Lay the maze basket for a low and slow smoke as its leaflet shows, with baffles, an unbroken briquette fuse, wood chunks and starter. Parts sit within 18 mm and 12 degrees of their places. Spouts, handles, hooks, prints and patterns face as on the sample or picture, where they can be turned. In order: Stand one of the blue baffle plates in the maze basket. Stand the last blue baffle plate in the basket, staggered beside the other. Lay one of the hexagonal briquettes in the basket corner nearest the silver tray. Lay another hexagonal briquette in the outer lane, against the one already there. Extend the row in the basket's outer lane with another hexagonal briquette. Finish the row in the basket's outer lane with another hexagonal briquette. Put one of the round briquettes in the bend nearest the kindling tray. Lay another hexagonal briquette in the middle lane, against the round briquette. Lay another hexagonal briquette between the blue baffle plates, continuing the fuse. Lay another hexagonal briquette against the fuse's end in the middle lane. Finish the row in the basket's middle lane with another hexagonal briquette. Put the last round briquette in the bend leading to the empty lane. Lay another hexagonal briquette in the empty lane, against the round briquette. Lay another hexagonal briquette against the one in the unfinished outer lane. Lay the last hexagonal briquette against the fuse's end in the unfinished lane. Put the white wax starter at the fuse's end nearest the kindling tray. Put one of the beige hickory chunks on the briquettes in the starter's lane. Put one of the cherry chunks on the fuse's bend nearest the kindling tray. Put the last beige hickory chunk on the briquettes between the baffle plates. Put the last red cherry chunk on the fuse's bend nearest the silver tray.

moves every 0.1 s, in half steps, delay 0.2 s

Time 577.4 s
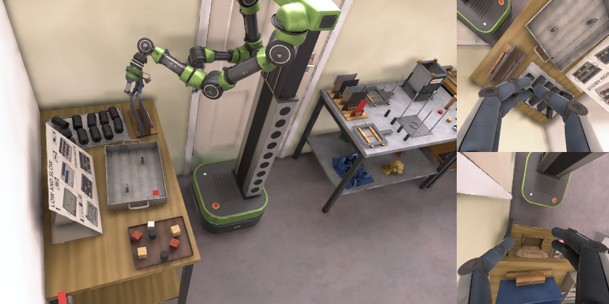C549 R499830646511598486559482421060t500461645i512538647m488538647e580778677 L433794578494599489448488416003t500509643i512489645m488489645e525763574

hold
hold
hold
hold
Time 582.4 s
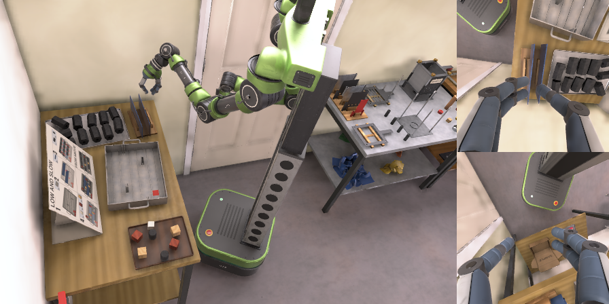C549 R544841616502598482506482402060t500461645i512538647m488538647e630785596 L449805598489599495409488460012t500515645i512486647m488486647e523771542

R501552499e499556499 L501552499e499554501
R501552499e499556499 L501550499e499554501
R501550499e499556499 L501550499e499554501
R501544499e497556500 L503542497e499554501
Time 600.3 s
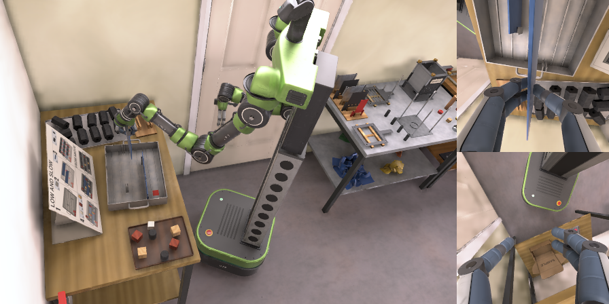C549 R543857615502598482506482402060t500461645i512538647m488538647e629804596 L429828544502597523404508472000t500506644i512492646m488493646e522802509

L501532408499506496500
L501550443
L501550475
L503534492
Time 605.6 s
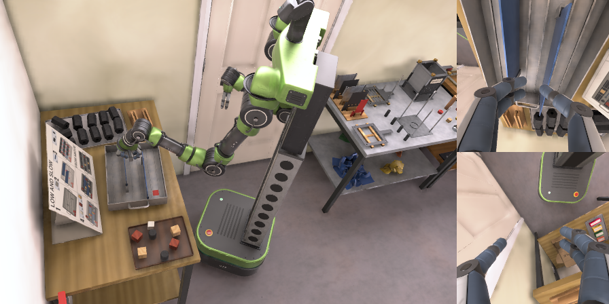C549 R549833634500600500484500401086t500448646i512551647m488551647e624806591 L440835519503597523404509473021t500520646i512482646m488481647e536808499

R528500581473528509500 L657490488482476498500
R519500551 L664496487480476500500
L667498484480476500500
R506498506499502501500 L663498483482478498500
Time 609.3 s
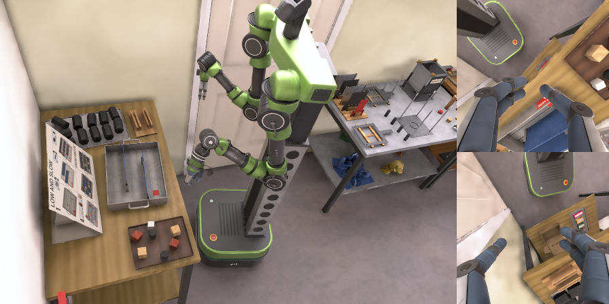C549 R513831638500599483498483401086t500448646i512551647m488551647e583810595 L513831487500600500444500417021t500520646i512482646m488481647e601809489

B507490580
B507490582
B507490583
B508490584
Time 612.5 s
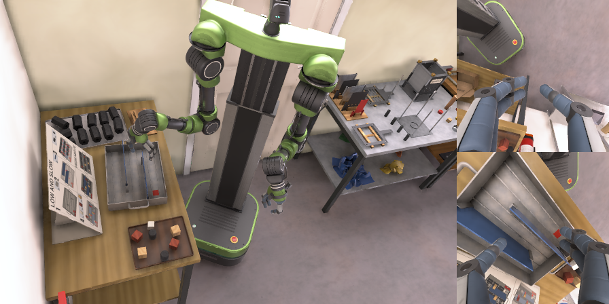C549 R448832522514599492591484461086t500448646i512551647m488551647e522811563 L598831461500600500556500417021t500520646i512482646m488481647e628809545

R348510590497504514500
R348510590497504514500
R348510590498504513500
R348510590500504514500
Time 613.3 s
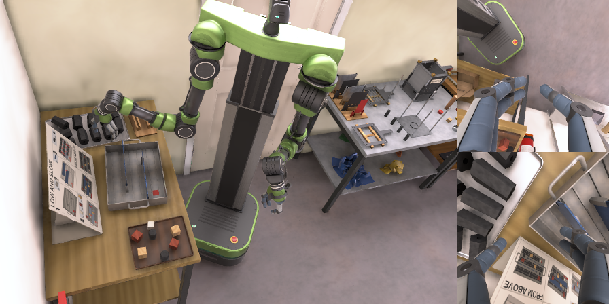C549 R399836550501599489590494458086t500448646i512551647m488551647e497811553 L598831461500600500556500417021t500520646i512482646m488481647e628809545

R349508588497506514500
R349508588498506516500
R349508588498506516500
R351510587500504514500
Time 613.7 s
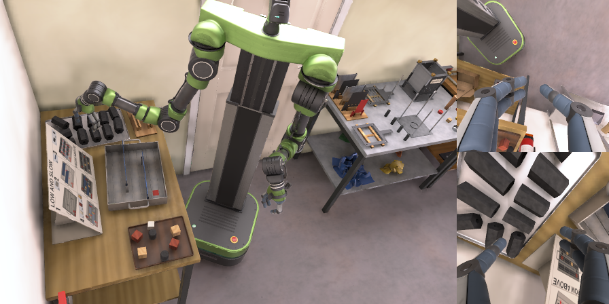C549 R374838564494599487590499456086t500448646i512551647m488551647e478806556 L598831461500600500556500417021t500520646i512482646m488481647e628809545

R354512584500504514500
R362516579498504513500
R395528558498504510500
R433536539500504508500
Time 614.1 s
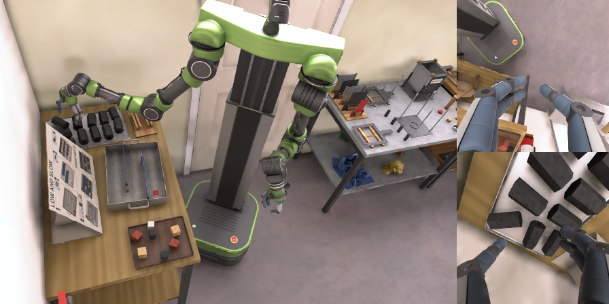C549 R349840578487598486588505453086t500448646i512551647m488551647e459797562 L598831461500600500556500417021t500520646i512482646m488481647e628809545

R467530518500502506500
hold
hold
hold
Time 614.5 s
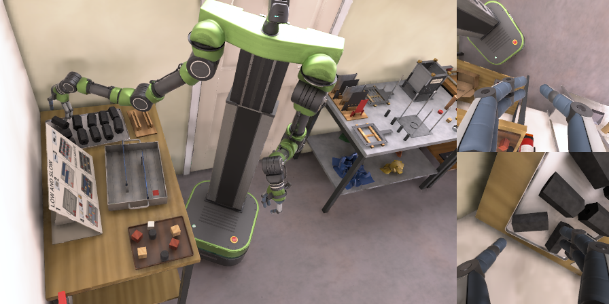C549 R338845584484598486587508452086t500448646i512551647m488551647e447787567 L598831461500600500556500417021t500520646i512482646m488481647e628809545

R503500500
hold
hold
hold
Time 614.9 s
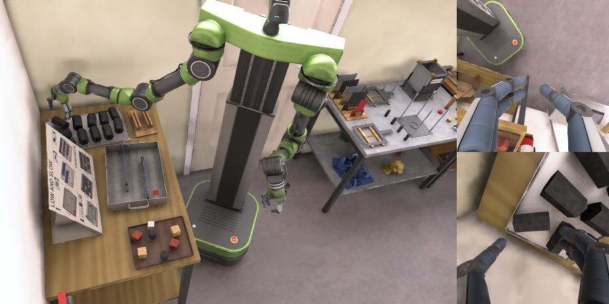C549 R337846584483597486587508452086t500448646i512551647m488551647e447787567 L598831461500600500556500417021t500520646i512482646m488481647e628809545

R501498499
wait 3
R500516500t500497500i500503500m500503500
R494536500500498500500
R493552501t500497500
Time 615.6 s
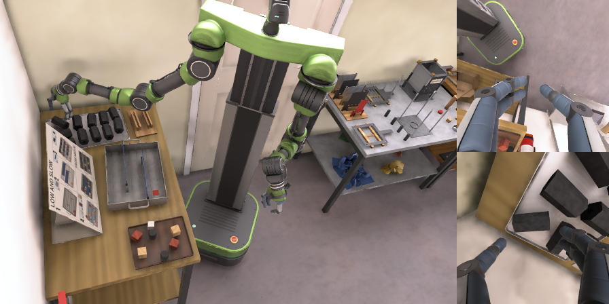C549 R337846584483597486587508452086t500448646i512551647m488551647e447787567 L598831461500600500556500417021t500520646i512482646m488481647e628809545

R493560501501498501500
R496556501501498501500
R500550500
R501532499
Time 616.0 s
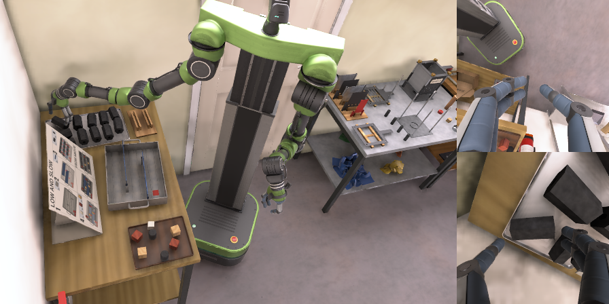C549 R336855584483598486588508453091t500445646i512554647m488554647e444784567 L598831461500600500556500417021t500520646i512482646m488481647e628809545

hold
hold
hold
hold
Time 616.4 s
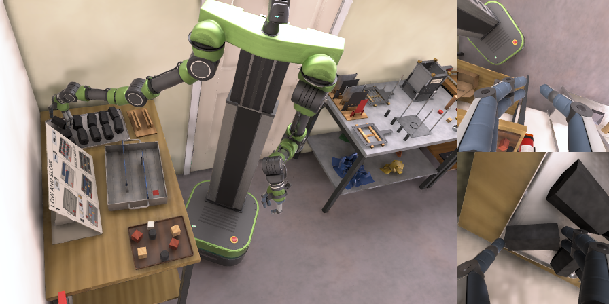C549 R335860584483598486588509453092t500445646i512554647m488554647e442781568 L598831461500600500556500417021t500520646i512482646m488481647e628809545

Rt500504500i500496500m500496500
Rt500505500
Ri500496500m500496500
Rt500505500i500495500m500495500
Rt500505500
Rt500505500i500495500m500495500
Rt500501500i500495500m500495500
Ri500500499m500500499
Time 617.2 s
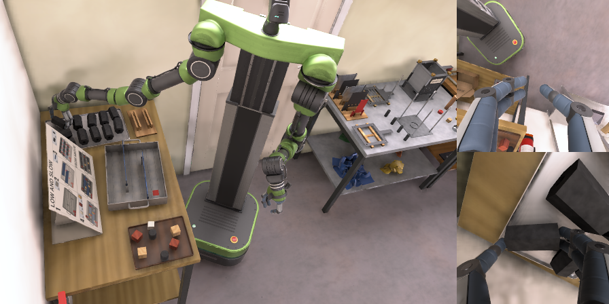C549 R335860584483598486588509453078t500452646i512547647m488547647e442781568 L598831461500600500556500417021t500520646i512482646m488481647e628809545

Rt500508500i500495500m500495500
Rt500517499i500490500m500490500
R504492502t500523497i500484499m500484499
R504468502t500521497
R506442500t500521497i500482499m500482499
R523422486500506500500i500481498m500481498
R549418470500514500500
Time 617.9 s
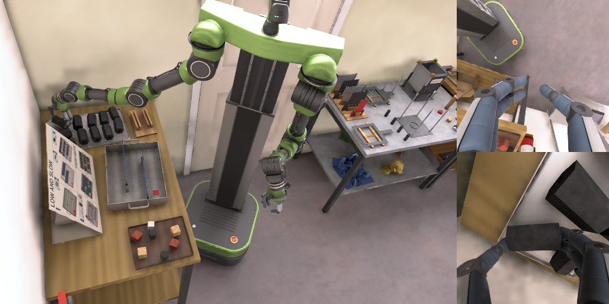C549 R335858584483598486588509453074t500456645i512546647m488546647e442782567 L598831461500600500556500417021t500520646i512482646m488481647e628809545

R588434444500526500500
R618450424500536500500
R639464411500542500500
R648470406500544500500
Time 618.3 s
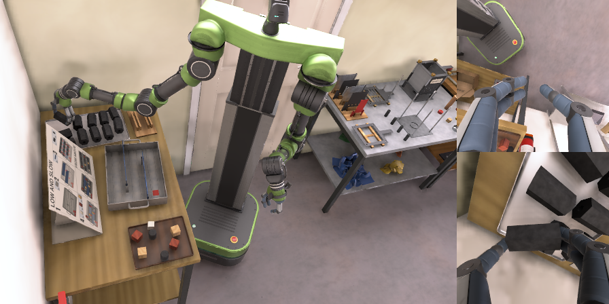C549 R344847578481597488584509446073t500455645i512546646m488546646e452791564 L598831461500600500556500417021t500520646i512482646m488481647e628809545

R651472406499546499500
R651474406499546499500
R649474405499546499500
R651474403500546500500
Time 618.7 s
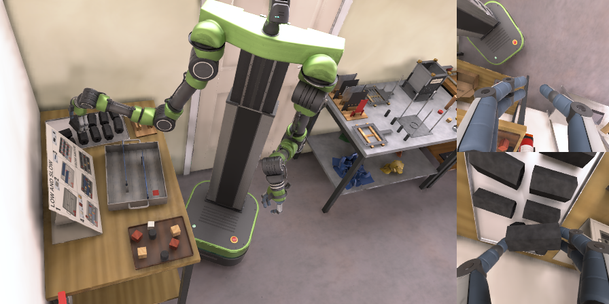C549 R364842565479597492570509429073t500455645i512546646m488546646e473804555 L598831461500600500556500417021t500520646i512482646m488481647e628809545

R651474403500546500500
R649474405500546500500
R647476407500544497500
R638484413500542497500
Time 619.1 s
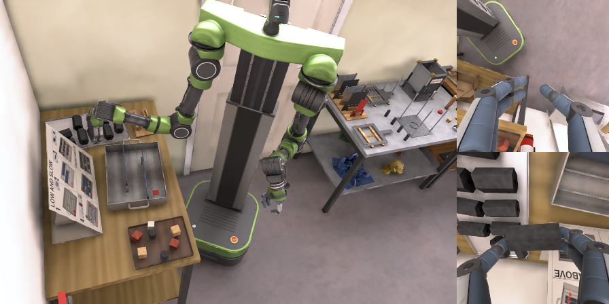C549 R391838547477597498547509412073t500455645i512546646m488546646e491810551 L598831461500600500556500417021t500520646i512482646m488481647e628809545

R611512431500534497500
R579544452499524499500
R544566474
R522570488
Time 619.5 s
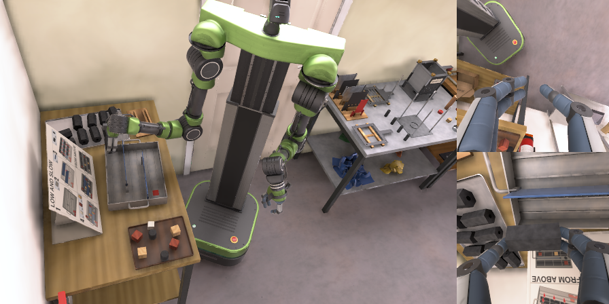C549 R412837534477597503527509404073t500455645i512546646m488546646e502811551 L598831461500600500556500417021t500520646i512482646m488481647e628809545

R509550497
R503528500
hold
hold
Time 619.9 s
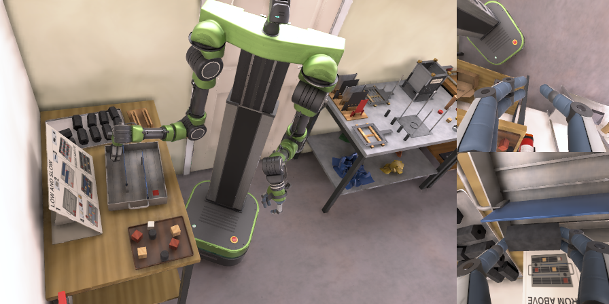C549 R416847532478597503523509403073t500455645i512546646m488546646e507812552 L598831461500600500556500417021t500520646i512482646m488481647e628809545

hold
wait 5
R500512503500502500500
R500528503499502499500
R500544503
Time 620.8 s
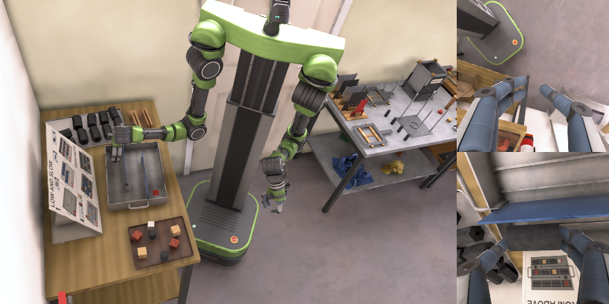C549 R416848532478597503523508403073t500455645i512546646m488546646e507812553 L598831461500600500556500417021t500520646i512482646m488481647e628809545

R501552501
R501552501
R501546501
R501530501
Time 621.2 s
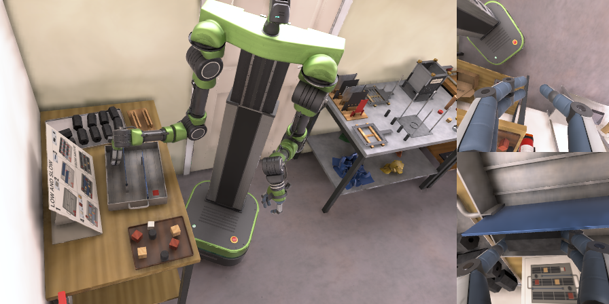C549 R415855532479598503522508403073t500455645i512546646m488546646e507812553 L598831461500600500556500417021t500520646i512482646m488481647e628809545

hold
hold
R501500501
hold
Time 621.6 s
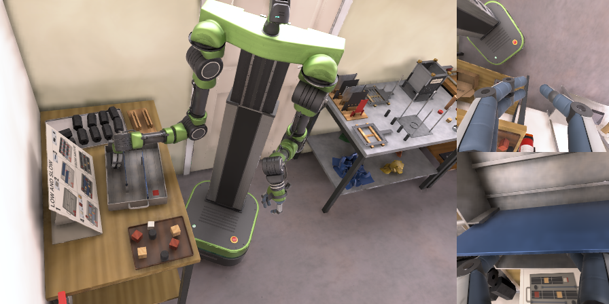C549 R415860532479598503522508403073t500455645i512546646m488546646e508812553 L598831461500600500556500417021t500520646i512482646m488481647e628809545

hold
Rt500511499i500491500m500491500
Rt500501500i500500501m500500501
Rt500499500i500502500m500502500
Rt500497500i500502500m500502500
Rt500496500i500503500m500503500
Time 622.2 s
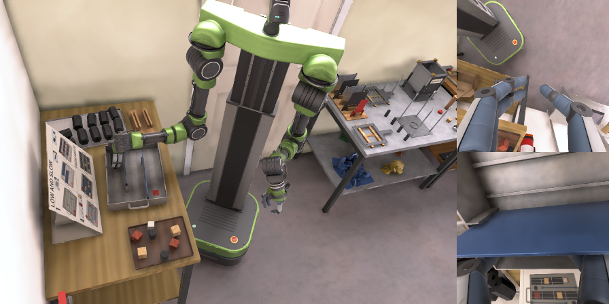C549 R415860532479598503522508403075t500455645i512547647m488547647e508812553 L598831461500600500556500417021t500520646i512482646m488481647e628809545

Ri500503500m500503500
Rt500496500i500502500m500502500
hold
R503496500504500502500
R504492499514502503500
R506486494525506506500
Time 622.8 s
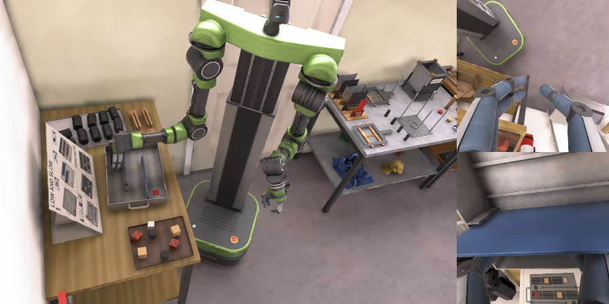C549 R415860532479598503522508403085t500449645i512551647m488551647e508812553 L598831461500600500556500417021t500520646i512482646m488481647e628809545

R509480492535508508500
R507478499535508508500
R502482514528506506500
R496488528
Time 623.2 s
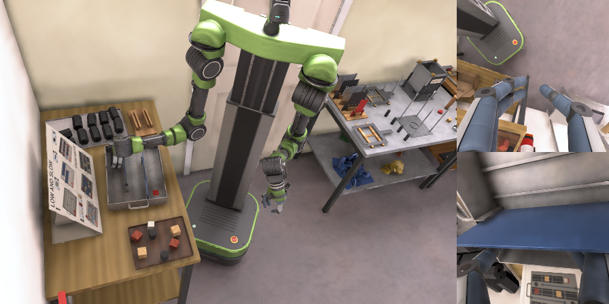C549 R416858531476595517519522404085t500448645i512551647m488551647e506812552 L598831461500600500556500417021t500520646i512482646m488481647e628809545

R493494539508502503500i500499500m500499500
R495498538
hold
R498498513
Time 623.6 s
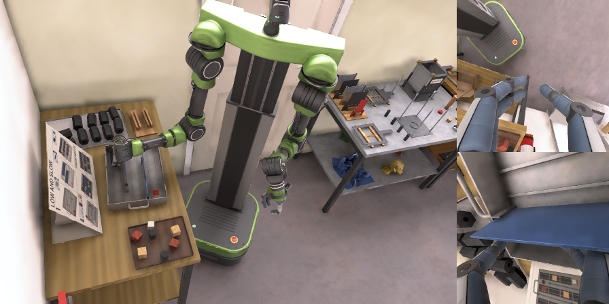C549 R416856536474593527516532407085t500448645i512551647m488551647e505812551 L598831461500600500556500417021t500520646i512482646m488481647e628809545

hold
hold
hold
R503474497t500499500i500501500m500501500
R504448493497500500500
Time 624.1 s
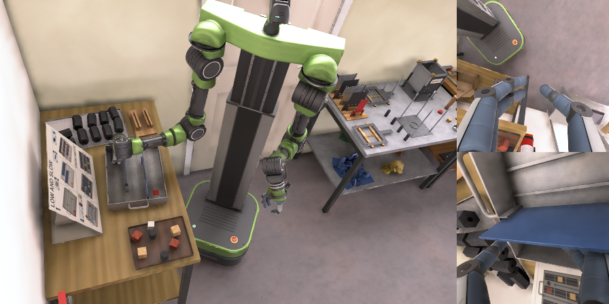C549 R415856538474592528516532407085t500448645i512550647m488550647e506812552 L598831461500600500556500417021t500520646i512482646m488481647e628809545

R502418493496502501500
R496406498489506503500
R486426505473516506500
R473456512454526513500
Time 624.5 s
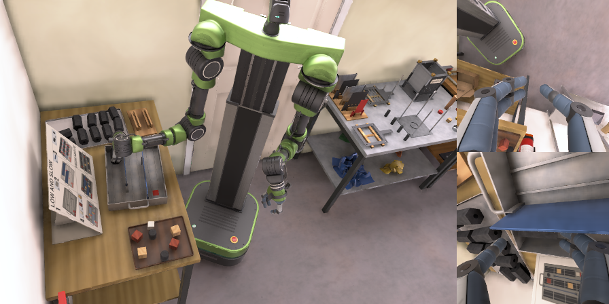C549 R415849537474593527516532406086t500448645i512551647m488551647e506812551 L598831461500600500556500417021t500520646i512482646m488481647e628809545

R459490517437538524500
R449510519426544538500
R443522521421546550500
R440528521422546563500
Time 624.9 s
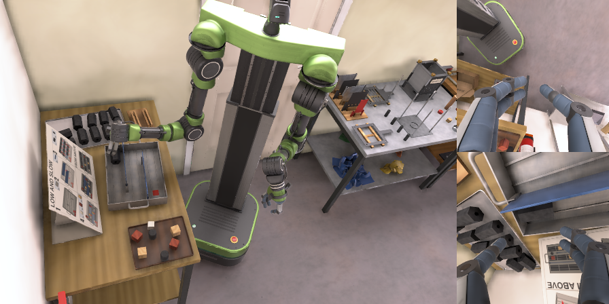C549 R411841538470595510503511401086t500448645i512551647m488551647e504812551 L598831461500600500556500417021t500520646i512482646m488481647e628809545

R437530524430552569500
R434530527440564568500
R436526534449580551500
R438520540454592530500
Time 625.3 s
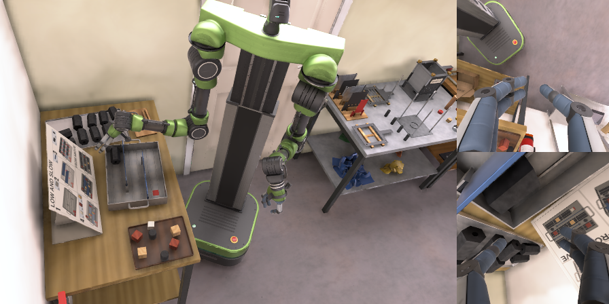C549 R400845540441579483481466408086t500448645i512551647m488551647e512812555 L598831461500600500556500417021t500520646i512482646m488481647e628809545

R444516545454598510500
R448510547455602502500
R452508548453602500500
R455506548452602504500
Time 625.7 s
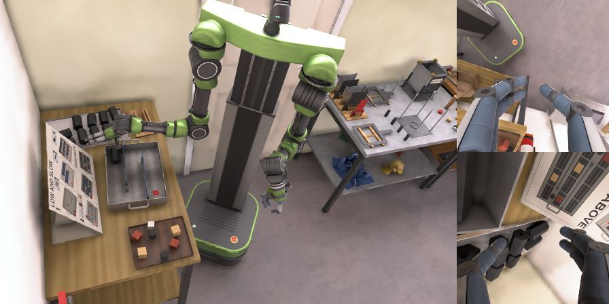C549 R389848546420560498454437438086t500448645i512551647m488551647e510812554 L598831461500600500556500417021t500520646i512482646m488481647e628809545

R458506548453602509500
R458504546453602512500
R458500543452602507500
R459496539448598500500
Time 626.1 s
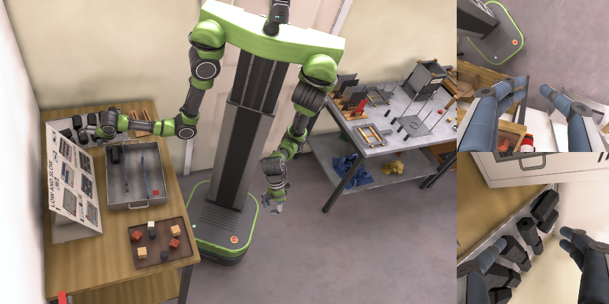C549 R381850554426562526434426491086t500448645i512551647m488551647e496811552 L598831461500600500556500417021t500520646i512482646m488481647e628809545

R464488534438590487500
R468482530428576474500
R474476525417562468500
R480472519413548467500
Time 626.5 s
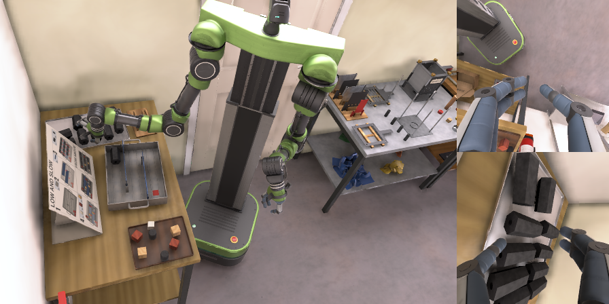C549 R376850560443570543443428540086t500448645i512551647m488551647e481807552 L598831461500600500556500417021t500520646i512482646m488481647e628809545

R486474514423534474500
R490478510438522482500
R496484507461512491500
hold
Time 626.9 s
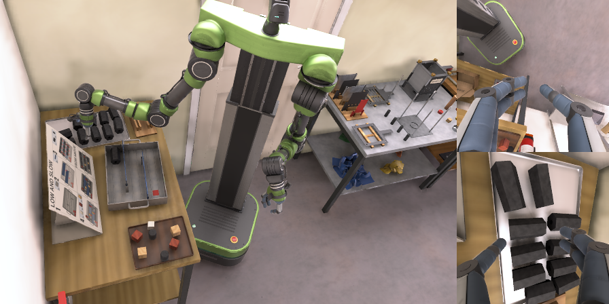C549 R371847564472594518457471586086t500448645i512551647m488551647e465800559 L598831461500600500556500417021t500520646i512482646m488481647e628809545

hold
hold
hold
hold
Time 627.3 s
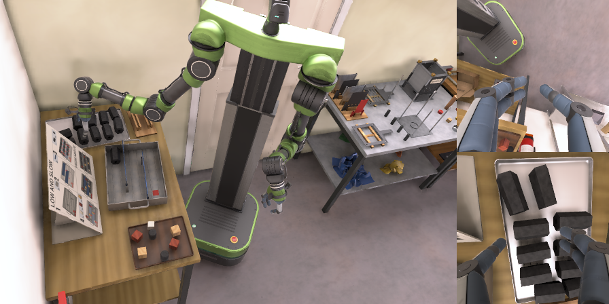C549 R371846564476597503461488591086t500448645i512551647m488551647e462798563 L598831461500600500556500417021t500520646i512482646m488481647e628809545

R496520501
R490542501
R490562501
R491566503
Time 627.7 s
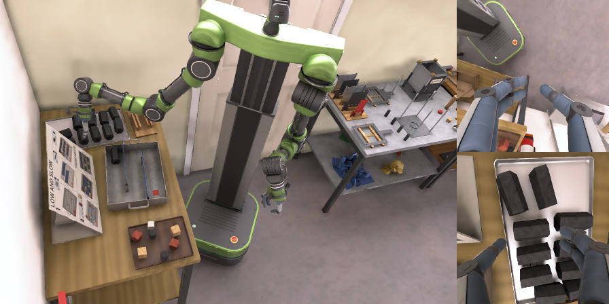C549 R370846564476597503461488591086t500448645i512551647m488551647e461798563 L598831461500600500556500417021t500520646i512482646m488481647e628809545

R496564501
R499556501
R503538500
hold
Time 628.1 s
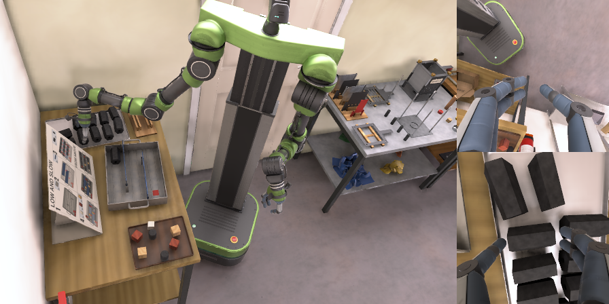C549 R368857564476597503461488591086t500448645i512551647m488551647e460797563 L598831461500600500556500417021t500520646i512482646m488481647e628809545

hold
hold
hold
hold
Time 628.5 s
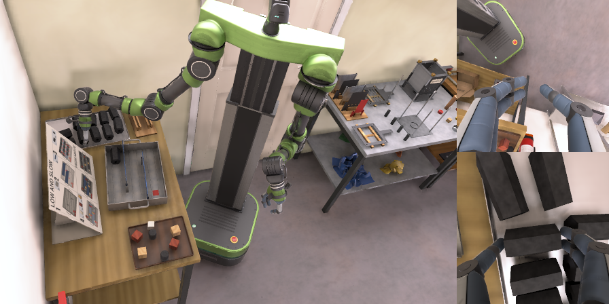C549 R368862564476597503461488591086t500448645i512551647m488551647e459797563 L598831461500600500556500417021t500520646i512482646m488481647e628809545

hold
Rt500506500i500496500m500496500
hold
Ri500496500m500496500
Rt500506500i500495500m500495500
Rt500501500
Rt500501500i500500499m500500499
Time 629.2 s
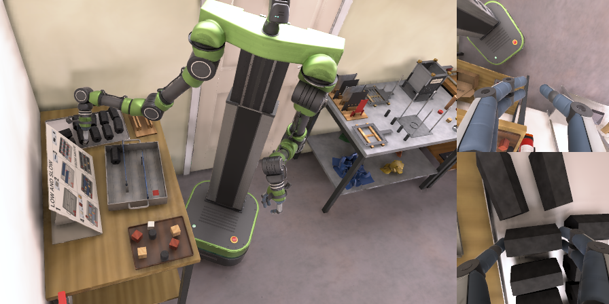C549 R368862564476597503461488591077t500453645i512547647m488547647e460797563 L598831461500600500556500417021t500520646i512482646m488481647e628809545

Rt500509500i500495500m500495500
Rt500518499i500489500m500489500
Rt500523497i500484499m500484499
Rt500521497i500483499m500483499
R501484501t500521497i500481499m500481499
R501458501
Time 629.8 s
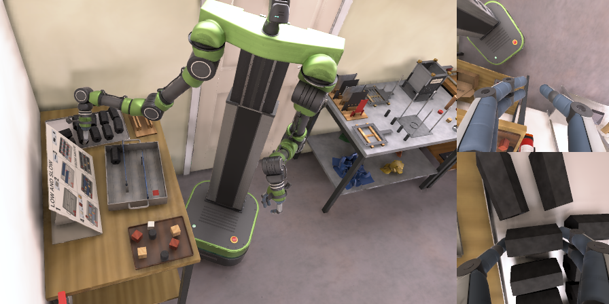C549 R369862564476597503461488591074t500456645i512547647m488547647e460797563 L598831461500600500556500417021t500520646i512482646m488481647e628809545

R510434493499502501500
R526416478
R549420453500506500500
R575436425500508500500
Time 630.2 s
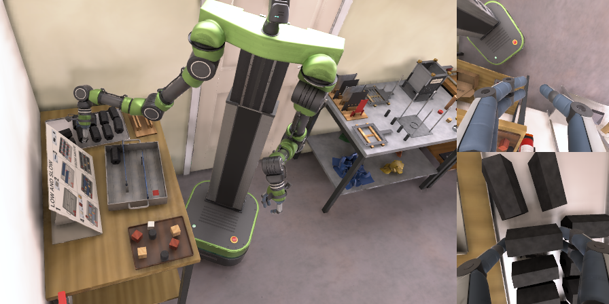C549 R369857564476597503461488591074t500456645i512547647m488547647e460797563 L598831461500600500556500417021t500520646i512482646m488481647e628809545

R599454403500510500500
R612464391500510500500
R617468385500512500500
R619468387500512500500
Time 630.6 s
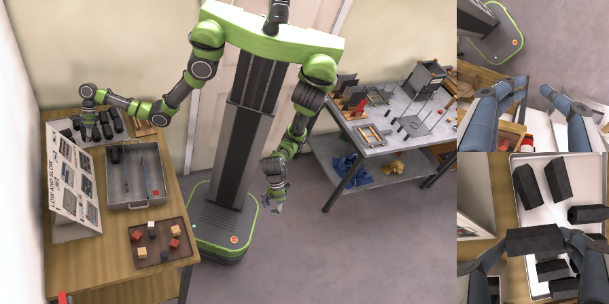C549 R379846554476597504465488593074t500456645i512547647m488547647e471803559 L598831461500600500556500417021t500520646i512482646m488481647e628809545

R619468387499512499500
R619468387499510499500
R616470390499510499500
R610474392497510500500
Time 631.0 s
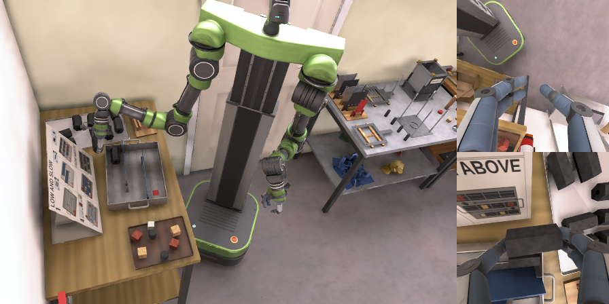C549 R397841535476597506471487595074t500456645i512547647m488547647e488809553 L598831461500600500556500417021t500520646i512482646m488481647e628809545

R594496410499510501500
R568528435
R543556461499504499500
R522568482
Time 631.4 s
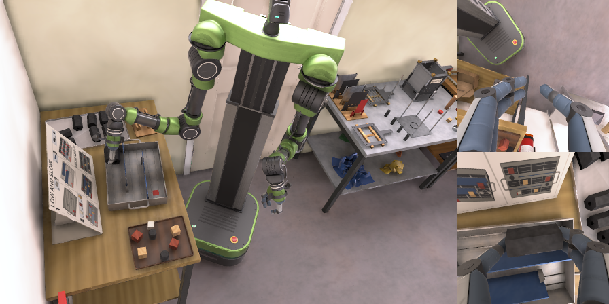C549 R415838518476597507477487596074t500456645i512547647m488547647e502811552 L598831461500600500556500417021t500520646i512482646m488481647e628809545

R509558495
R503534500
R501514501
hold
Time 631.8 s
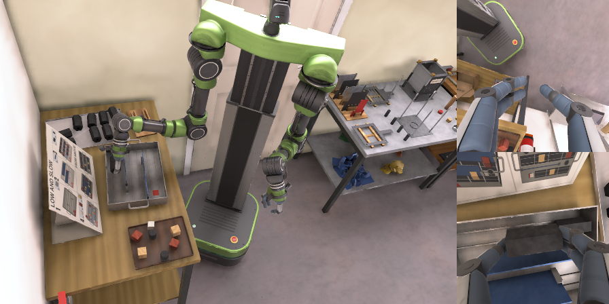C549 R420846513477597507479488597074t500456645i512547647m488547647e508812554 L598831461500600500556500417021t500520646i512482646m488481647e628809545

hold
hold
R503512503501498499500
R501528504503496494500
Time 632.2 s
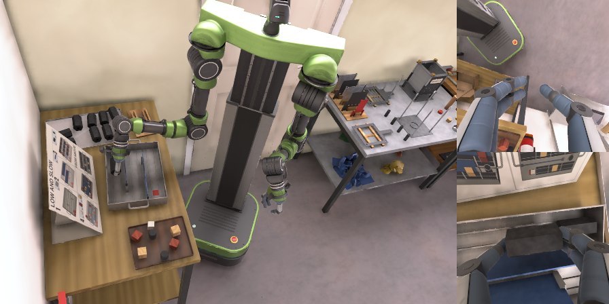C549 R420849513477597507478488597074t500456645i512547647m488547647e509812554 L598831461500600500556500417021t500520646i512482646m488481647e628809545

R501542504
R500550503
R501552501
R501548501
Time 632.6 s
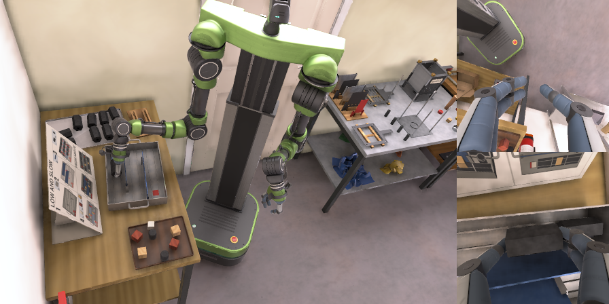C549 R420854513479598508477487596074t500456645i512547647m488547647e508812554 L598831461500600500556500417021t500520646i512482646m488481647e628809545

R501532501
R501516501500500500500
hold
hold
